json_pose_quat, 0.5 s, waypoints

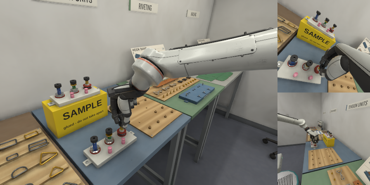R 633 -74 73, 1 -2 -100, 85 -52 1, 17, tips 20 47 176, 33 85 177, 9 85 178, -14 61 79, -31 60 72. Camera 369 363 441, 37 -83 -42, -90 -43 5
{"arm": {"position": [0.633, -0.074, 0.073], "rotation": [0.009, 0.873, 0.487, -0.002], "gripper": 0.017, "thumb": [0.020, 0.047, 0.176], "index": [0.033, 0.085, 0.177], "middle": [0.009, 0.085, 0.178], "ring": [-0.014, 0.061, 0.079], "little": [-0.031, 0.060, 0.072]}}

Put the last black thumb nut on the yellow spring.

{"arm": {"position": [0.632, -0.075, 0.074], "rotation": [0.010, 0.873, 0.488, -0.004], "gripper": 0.020, "thumb": [0.020, 0.046, 0.177], "index": [0.033, 0.088, 0.178], "middle": [0.009, 0.087, 0.178], "ring": [-0.014, 0.062, 0.079]}}
